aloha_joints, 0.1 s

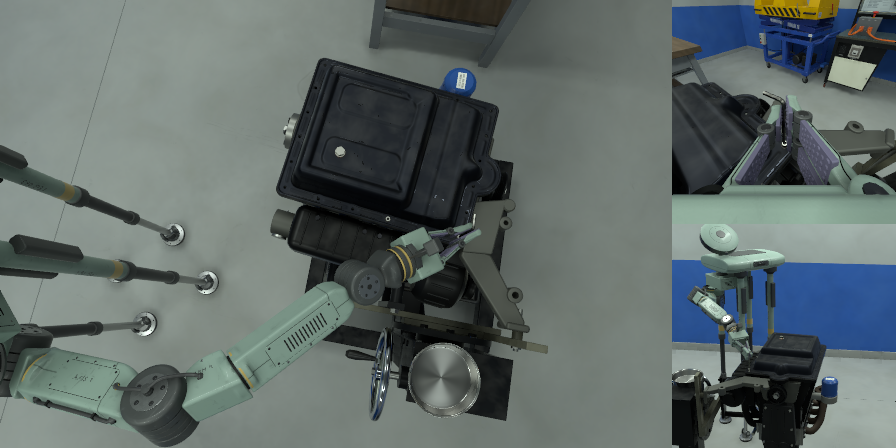R joints -42 114 -121 62 -114 13 64, 510 831 1026, 16 93 -32, 99 -17 0, 4. Torso joints 617. Camera 476 552 1885, -14 9 -99, 56 83 0
[-0.727, 1.993, -2.119, 1.080, -1.992, 0.223, 1.124, 0.03, 0.617]

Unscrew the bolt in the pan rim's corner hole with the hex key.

[-0.732, 1.967, -2.049, 1.093, -2.151, 0.362, 1.255, 0.00, 0.617]
